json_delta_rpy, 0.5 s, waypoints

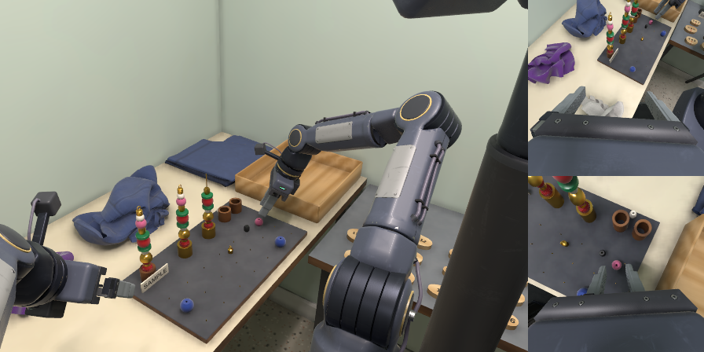R 386 -564 855, 40 14 -90, 34 -94 0, 35. L 441 -32 1028, 18 -63 -76, -96 -27 0, 110. Camera 35 284 1489, 33 -80 -51, -91 -40 3

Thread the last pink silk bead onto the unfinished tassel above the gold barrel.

{"right": {"position": {"x": 9.8, "y": 3.1, "z": -26.4}, "rotation": {"roll": 0.0, "pitch": 0.1, "yaw": 0.0}}, "left": {"position": {"x": 0.0, "y": -0.1, "z": 0.0}}}
